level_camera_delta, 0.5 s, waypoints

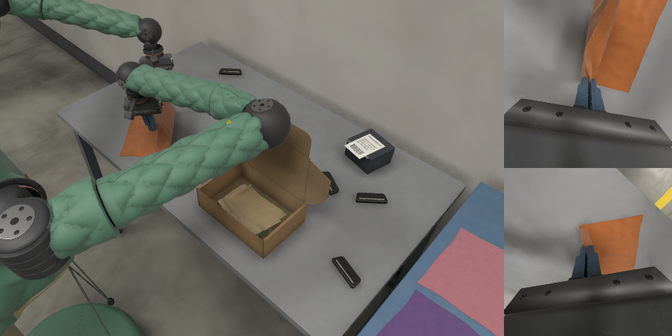R -326 919 1086, 11 99 9, -99 12 -2, 2. L -323 920 1302, 12 97 -23, -99 12 -2, 3. Base. Camera 1052, 0 72 70, 100 -1 0

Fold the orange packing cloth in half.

R458524501501500482498 L458524502502500482503
